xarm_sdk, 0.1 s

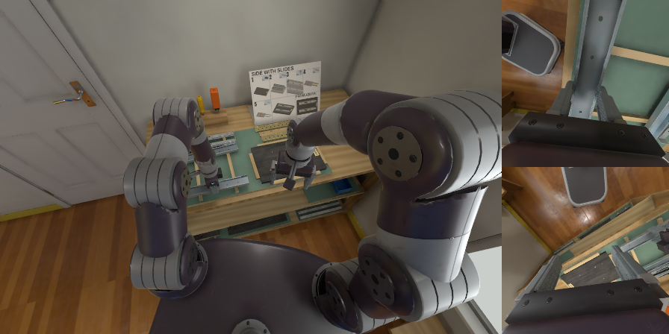R 345 -61 333, 0 0 -100, 0 100 0, 94. L 420 236 86, 1 0 -100, 92 39 1, 45. Base. Camera 13 11 891, 55 8 -83, 15 -99 0
right.set_servo_cartesian([344.8, -61.2, 332.5, -179.9, -0.1, -180.0])
right.set_gripper_position(850)
left.set_servo_cartesian([420.0, 235.9, 85.6, 179.6, 0.0, 113.1])
left.set_gripper_position(404)
base.move(0.0, 0.0, 0.0)

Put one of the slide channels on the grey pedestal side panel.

right.set_servo_cartesian([345.1, -61.3, 332.4, -180.0, -0.1, -180.0])
left.set_servo_cartesian([419.9, 236.1, 92.7, 179.7, -0.1, 113.0])
left.set_gripper_position(349)
